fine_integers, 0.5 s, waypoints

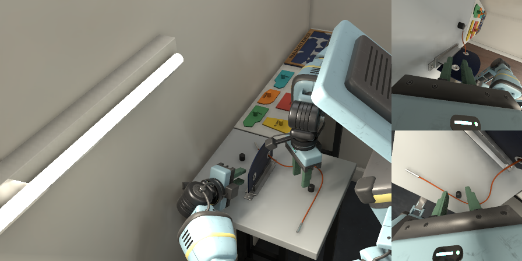R 392 14 66, 0 -1 -100, 74 -68 0, 40. L 544 79 62, -13 -92 -37, -1 -38 93, 22. Base. Camera 123 891 969, 44 -65 -63, -86 -50 -9
39154,1361,6604,28703,12635,-114,3986,54381,7863,6207,19536,-951,-1258,2174,0,0,0

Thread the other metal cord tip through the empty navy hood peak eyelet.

34737,10662,5439,24196,20020,-40,3986,54377,7872,6211,19535,-948,-1252,2174,2,-8,0
